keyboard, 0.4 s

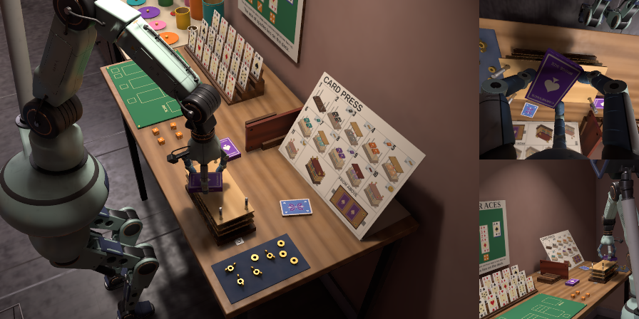R -93 930 867, -1 100 1, -3 -1 100, 69, tips 0 -48 146, 34 21 146, -34 21 146. Base. Camera 1079, 0 71 71, 100 0 0

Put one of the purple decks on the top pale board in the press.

> d36 f5 s12 q21 x15
